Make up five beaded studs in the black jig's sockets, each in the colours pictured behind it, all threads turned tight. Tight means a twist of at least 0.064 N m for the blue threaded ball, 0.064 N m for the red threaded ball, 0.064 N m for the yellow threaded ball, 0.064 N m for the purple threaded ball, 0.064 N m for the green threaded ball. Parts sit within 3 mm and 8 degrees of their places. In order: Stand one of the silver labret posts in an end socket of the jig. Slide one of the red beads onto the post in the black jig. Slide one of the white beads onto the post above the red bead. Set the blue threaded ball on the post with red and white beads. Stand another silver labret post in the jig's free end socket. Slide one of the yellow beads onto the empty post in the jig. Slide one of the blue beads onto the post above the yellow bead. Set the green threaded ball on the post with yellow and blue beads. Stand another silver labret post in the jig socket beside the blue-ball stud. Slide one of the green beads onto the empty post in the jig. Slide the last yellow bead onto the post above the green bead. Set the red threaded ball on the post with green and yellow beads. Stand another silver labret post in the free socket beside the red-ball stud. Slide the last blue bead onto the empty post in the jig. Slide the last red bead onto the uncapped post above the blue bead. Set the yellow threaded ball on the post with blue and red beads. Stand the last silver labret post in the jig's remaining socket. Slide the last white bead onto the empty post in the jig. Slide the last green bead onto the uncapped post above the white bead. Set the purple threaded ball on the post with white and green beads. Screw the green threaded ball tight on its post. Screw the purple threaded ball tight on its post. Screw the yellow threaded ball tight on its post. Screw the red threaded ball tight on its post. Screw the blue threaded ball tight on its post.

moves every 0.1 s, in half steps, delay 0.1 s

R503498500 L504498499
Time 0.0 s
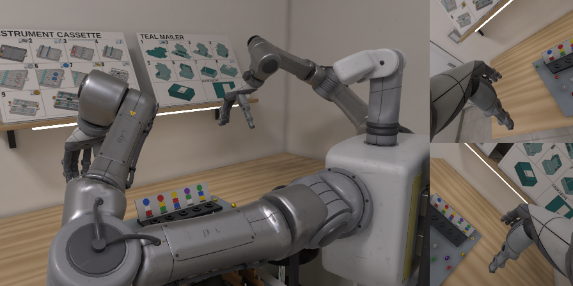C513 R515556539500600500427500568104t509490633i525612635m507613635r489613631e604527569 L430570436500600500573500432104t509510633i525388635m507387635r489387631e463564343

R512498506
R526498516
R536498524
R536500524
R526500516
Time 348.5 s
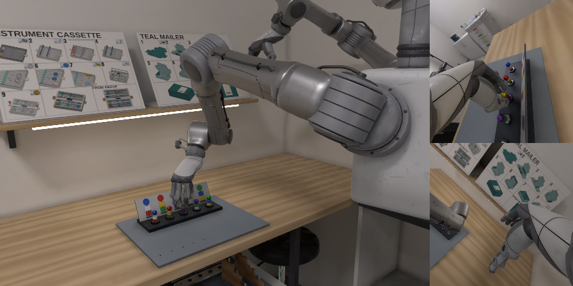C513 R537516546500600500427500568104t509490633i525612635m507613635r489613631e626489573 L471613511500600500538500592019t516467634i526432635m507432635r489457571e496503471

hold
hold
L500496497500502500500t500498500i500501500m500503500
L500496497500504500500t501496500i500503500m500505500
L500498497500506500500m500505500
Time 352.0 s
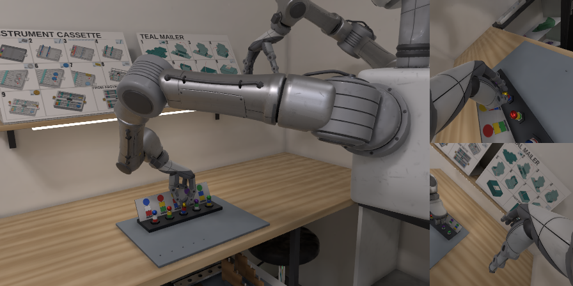C513 R537516545500600500427500568104t509490633i525612635m507613635r489613631e626489573 L471613510500600500412500452003t517459634i526436635m506443634r489455563e466516431

Lt498496499
L502498499500500500500t498496499
Lt498496499
Lt497496499
Lt497496498
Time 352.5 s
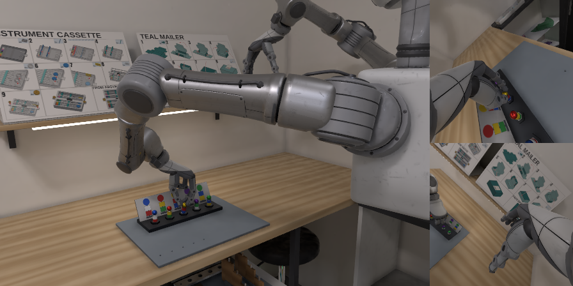C513 R536516545500600500427500568104t509490633i525612635m507613635r489613631e626489573 L471613510500600500412500453003t517459634i526437635m506443634r489455563e466516431

L502498499t497496498
Lt497496498
Lt497496499
Lt497496499
Lt497496499
L500500497500496500500t499498499i499502499m500499500
L499504498500492500500t500500499i500499500m500500499
L499504498500482500500t500501500m500499500e493516483
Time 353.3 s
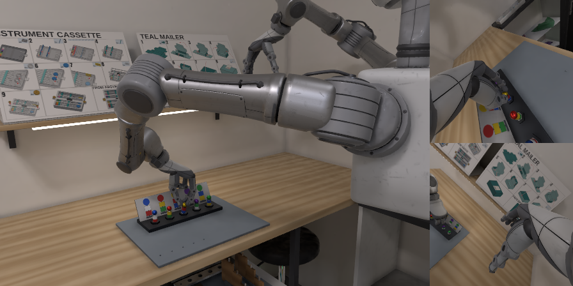C513 R537516545500600500427500568104t509490633i525612635m507613635r489613631e626489573 L471613510500600500413500451004t517459633i526436635m506442634r489455563e466516431

L500504497500470500500t500501500i500499500
L502504496500446500500t500501500i500499500m500498501
L503502498500422500500t500502500i500498500m500497501
L503502498500408500500t499504500i500495500m500494500
L503500498501404502500t499504500i500495500m500494500
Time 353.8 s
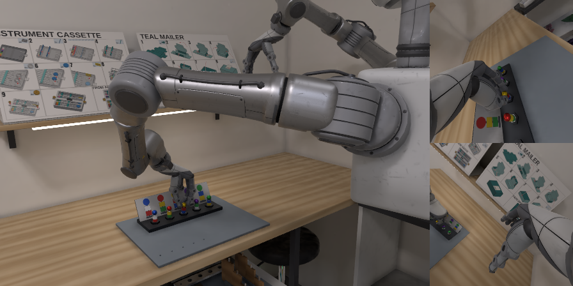C513 R536516545500600500427500568104t509490633i525612635m507613635r489613631e626489573 L471614510500600499438499422009t517462633i526434635m506440634r489455563e464514423

L504498499503402500500i500497500m500496500
L504496499503402500500t500501500i500501500m500497500r500501502
L504498499501402502500t500501501m500497501r500501505e516466533
L503498500500402503500t500502501i500501500r500501506e509490530
L502500499498402501500r500501505e499528523
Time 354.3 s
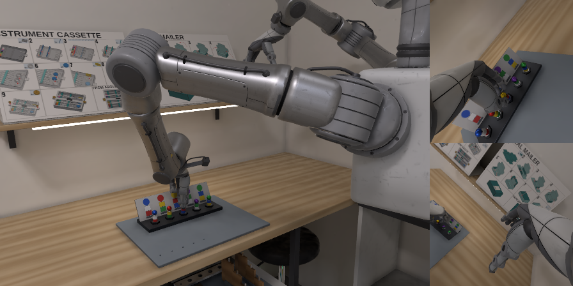C513 R537516545500600500427500568104t509490633i525612635m507613635r489613631e626489573 L472614511501600500521500402017t516466634i526431635m506433634r489456565e466504422

L504500495498404501500r500501503e499538530
L504500495497402502500m501499500r500500502
L503500498497404502500e522512577
L504498499498432504500r500500501
L506498501500470503500
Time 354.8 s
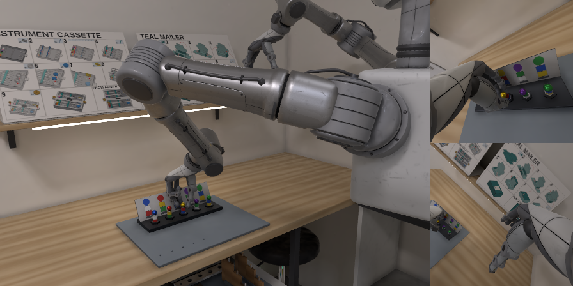C513 R536516545500600500427500568104t509490633i525612635m507613635r489613631e626489573 L471614510502600500589499455020t516467634i526431635m507431635r489456571e468509432

L503498498500492503500
L499498496
Lt500499500
L499498498500502500500t501496500i499503500m500504500
Lt501495500i499504500m500505500
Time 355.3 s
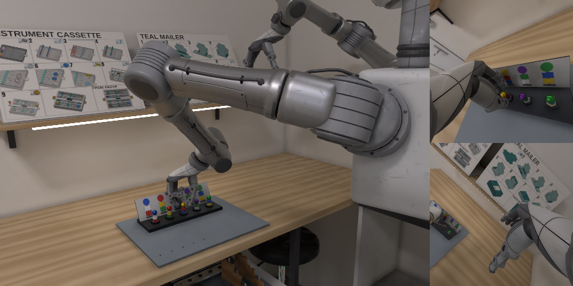C513 R537516545500600500427500568104t509490633i525612635m507613635r489613631e626489573 L472614510500600500594500467020t516467634i526431635m507431635r489457571e469509436

L500500497500504500500i500504500
L500500497500506500500t501496500i500504500m500505500
Lt501496500i500504500m500505500
L500498497500504500500t500499500m500501500
L500498497500506500500t501491497i499503499m499503498r500500499
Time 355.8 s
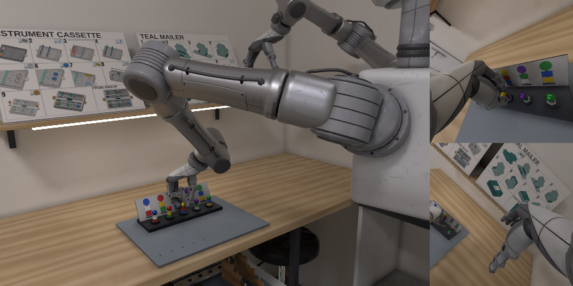C513 R537516545500600500427500568104t509490633i525612635m507613635r489613631e626489573 L472614510500600500593500464009t516462635i526437635m507437636r489457571e468509435

Lt502482493i499506497m499507496r500500497
L502500499500504500500t502482493m499508496
L502500499500506500500t501486495i499507497r500500497
L500498497500522500500t501487496r500500497
L500498497500544500500t500488496m500509497r500500497e490496468
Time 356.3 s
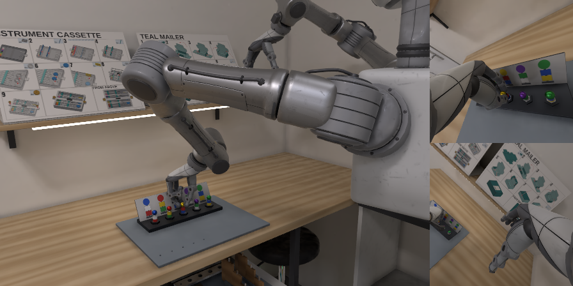C513 R537516545500600500427500568104t509490633i525612635m507613635r489613631e626489573 L471614510500600499592500460006t517459633i526437635m506437635r489457568e468509434

L500500497500556500500t501485495i498508498m500509496r500500497
L502500496502560499500t501483493i498509497m500510495r500499497e486500456
L499500496502558499500t501480493i498510497m500510495r500499497
L499500496502554499500t501480492i498511496r500499497
L500498497500548500500t501480493
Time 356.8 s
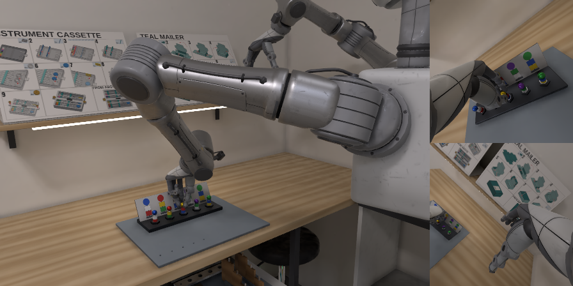C513 R537516545500600500427500568104t509490633i525612635m507613635r489613631e626489573 L471614510499600499563500423005t517459634i526437635m507438635r489456564e465508424

L500500497500540500500t501481493r500499498
L500498497502528499500t501481493
Lt501481493r500499499
L502500499t500481493r500499499
Lt500481493
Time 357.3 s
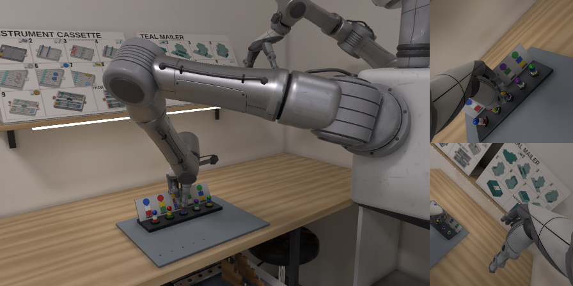C513 R537516545500600500427500568104t509490633i525612635m507613635r489613631e626489573 L471614510500600500538500407005t517459634i526437635m507438634r489455561e464509418

Lt500483493i498511496m500508496
Lt500492497i499505498m500504498
Lt500501500i500499500m500499500
hold
Li500499500m500499500
Lt500501500m500499500
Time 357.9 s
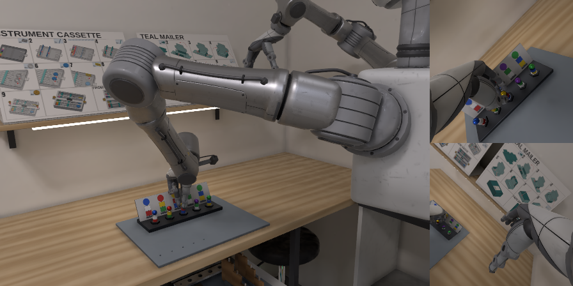C513 R536516545500600500427500568104t509490633i525612635m507613635r489613631e626489573 L471614510500600500538500407008t517461634i526435636m507438634r489454560e464509418

Lt500501500i500499500m500497500
Lt499504500i499496500m500494500
Lt499504499i499495499m500494500
Li500497499m500497500
Lt500502500i500501500r500502504
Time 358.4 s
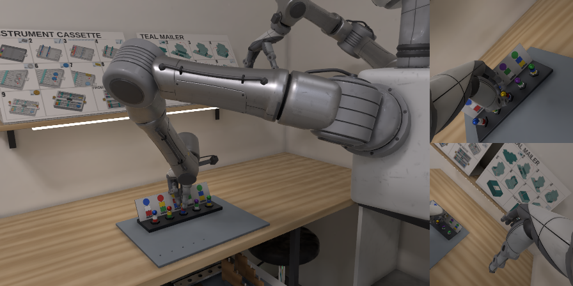C513 R537516545500600500427500568104t509490633i525612635m507613635r489613631e626489573 L471614510500600500538500407018t516465633i526430635m507431634r489454560e464509418

Lt500502501i500501501m500501501r500503507
L502496499m500500501r500502509
Le505492514
Lr500500504
L502490499500486500500r500500502
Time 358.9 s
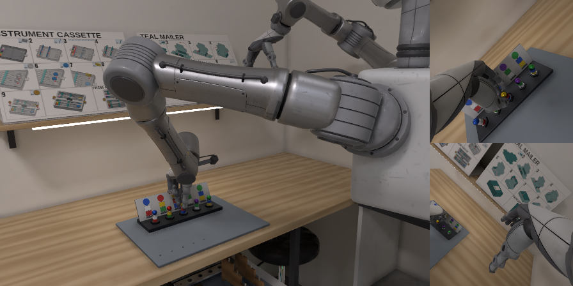C513 R536516545500600500427500568104t509490633i525612635m507613635r489613631e626489573 L471614510500600500538500407019t516467634i526431636m507432635r489456569e464508419

L502480499500464500500e504496512
L500476497500444500500r500500501e503508518
L499480496498432501500
L498482494498426501500
L497482495498424501500e517492556
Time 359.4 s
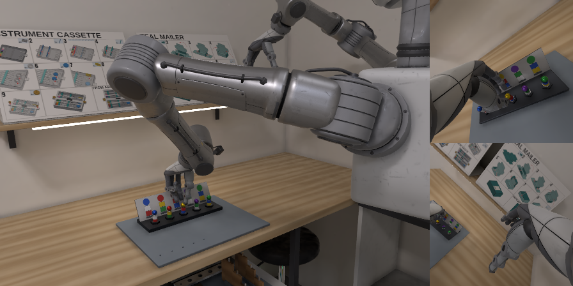C513 R537516545500600500427500568104t509490633i525612635m507613635r489613631e626489573 L471610510500600500573500432019t516467634i526431636m507432635r489457571e465507422

L493484493498422501500e521492561
L491484491500422503500e521492558
L490488490500422503500e520500557
L488490489498422501500e520504552
L486496488498422501500e521512554
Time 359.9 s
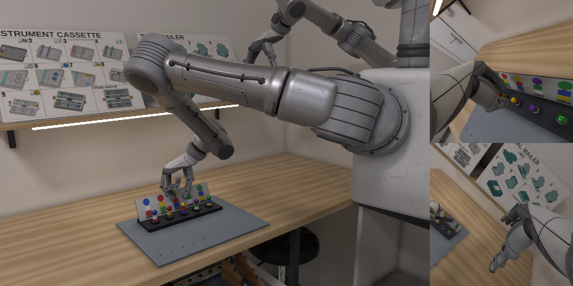C513 R537516545500600500427500568104t509490633i525612635m507613635r489613631e626489573 L468606508500600501600500495019t516467634i526431636m507432635r489457571e469506435

L485498489498424501500e519514548
L485498489498424501500e518520546
L486498488498422501500e516522540
L486500488498422501500e520518542
L486502488500424500500e519518541
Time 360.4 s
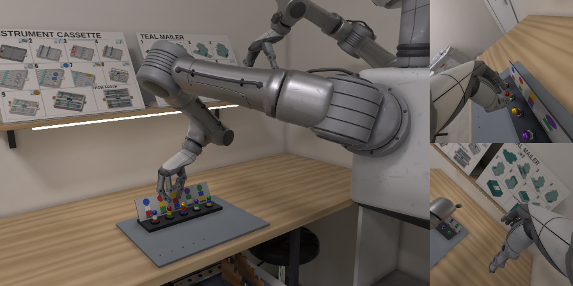C513 R537516545500600500427500568104t509490633i525612635m507613635r489613631e626489573 L464606505500600500579500561019t516467634i526431636m507432635r489457571e473509445

L490506490499434498500e522508538
L494508492499446498500e550468565
L493506493498456501500e571450580
L494498499500474503500e553470558
L499496498501490502500
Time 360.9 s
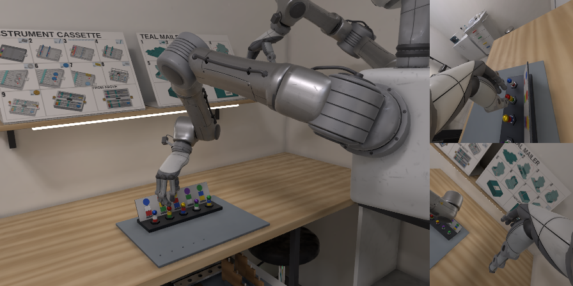C513 R537516545500600500427500568104t509490633i525612635m507613635r489613631e626489573 L461608503500600500538500592019t516467634i526431636m507432635r489457571e483503458

hold
hold
L498510494
L499518496499502498500
L502520496
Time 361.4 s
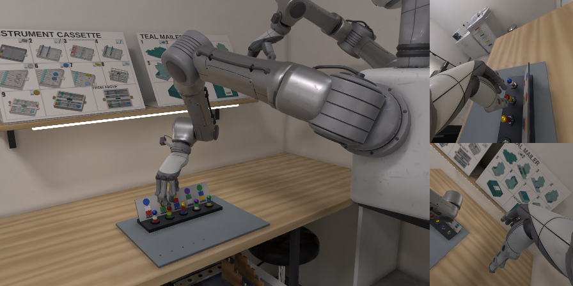C513 R537516545500600500427500568104t509490633i525612635m507613635r489613631e626489573 L461609503500600500536500593019t516467634i526431636m507432635r489457571e486502460

L502518496
L500514497
L500506497
hold
hold
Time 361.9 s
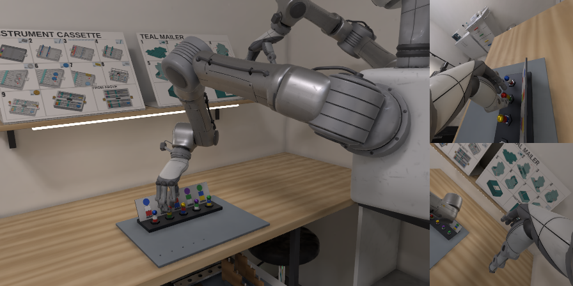C513 R537516545500600500427500568104t509490633i525612635m507613635r489613631e626489573 L461613503500600499537500593019t516467634i526431636m507432635r489457571e485506461

L500498497
hold
Lt500498500i500503500m500502500
Lt501495500i500506500m500505500
L502500499501502502500
L502500499501504502500t501496500i500506500m500505500
L502498499500506500500t500499500i500502500m500501500
L500498497t500495499i499503499m500502499r500500499
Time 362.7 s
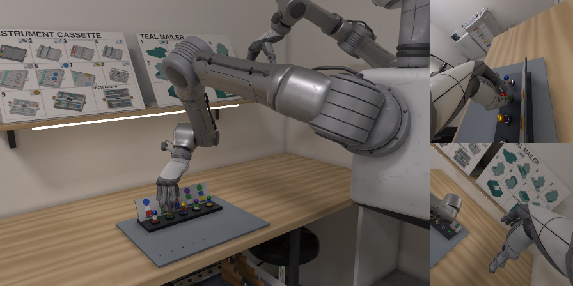C513 R537516545500600500427500568104t509490633i525612635m507613635r489613631e626489573 L461613503500600500538500592010t516463634i526437636m507436636r489457571e485506461

L500498497500504500500t501490497i499504498m500504498r500500497
L500498497501504502500t501490497
L500498497501512502500t501490497i499505498m500505498r500500497
L500498497500550500500t500493498r500500497e500482493
L501500494499590498500t500493498i499504499r500500497e485474471
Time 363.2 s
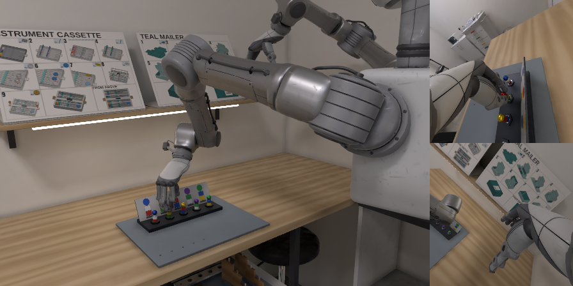C513 R537516546500600500427500568104t509490633i525612635m507613635r489613631e626489573 L461613503499600500544500590007t517461634i526439635m507437635r489456568e485505461

L504500495499608498500t500492498r500500497e449498431
L504500495502612499500t500491497i499504499r500499497e421530394
L501500494502614499500t500491497r500499497e416554376
L499500496503614500500t500491497r500499497
L499498496504612499500t500491497
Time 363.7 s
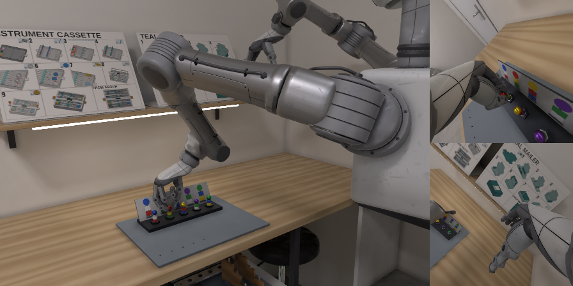C513 R536516545500600500427500568104t509490633i525612635m507613635r489613631e626489573 L461613503500600498600500508007t517461634i525439635m507437635r489456563e469507436

L504498495503614498500t500491497r500499498e460520384
L502500496502614499500t500491497
L499500496502614499500t500491497m500505498r500498499
L497498495502614499500t500491497
L499498496502614499500t500491497
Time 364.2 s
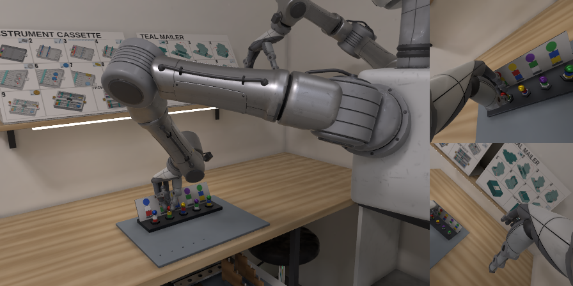C513 R537516545500600500427500568104t509490633i525612635m507613635r489613631e626489573 L462613503499600499566500425007t517461634i525439635m507437635r489454560e463509415

L498498497502612499500t500491497
L499498498500612497500t500491498e507486534
L499498498500614497500t500491498
L499496498500614497500t500491498e502534555
L499496498500612497500t500491497e497570551
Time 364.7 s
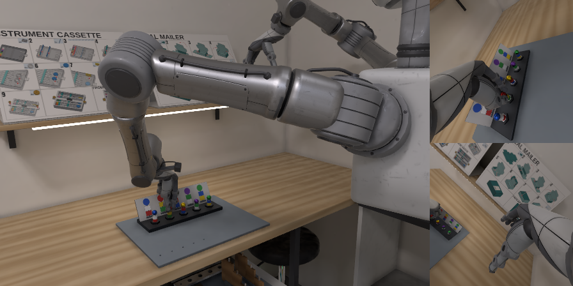C513 R537516545500600500427500568104t509490633i525612635m507613635r489613631e626489573 L461613503499600500468499405007t517461634i525439635m507437635r489453560e464506415

L498498497497604500500t500491497e499582554
L497500495497566500500t500491497
L500500497499526498500t499491497
L502498499t499491497
Lt499491497
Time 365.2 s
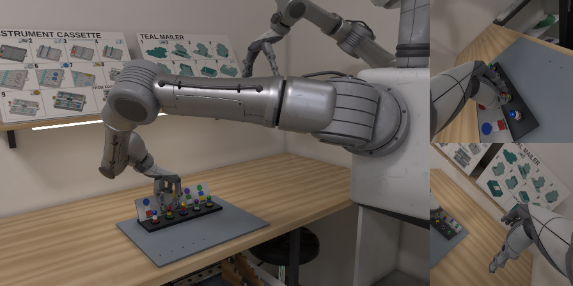C513 R536516545500600500427500568104t509490633i525612635m507613635r489613631e626489573 L461613503500600500414500449007t517461634i525439635m507437635r489453560e463519424

Lt500493498i500503499m500504498
L502498499500496500500t500498500i500501500m500501500
L502498499500490500500t500501500i500499500m500499500
L502498499500478500500
L503498500500464500500t500501500i500499500m500499500
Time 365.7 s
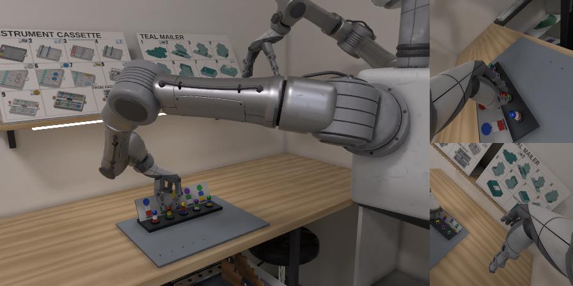C513 R536516545500600500427500568104t509490633i525612635m507613635r489613631e626489573 L461613503500600500415500447008t516462635i526438636m507437636r489453560e463518423

L503498500500434500500t500501500i500499500m500499500
L503498498500406500500t500503500i500496500m500497500
L503498498501394502500t499505500i499493500m500495500r500501503
L504496499501390502500i500495500m500496500r500503506
L506496501501390502500t500502500m500498500r500503507
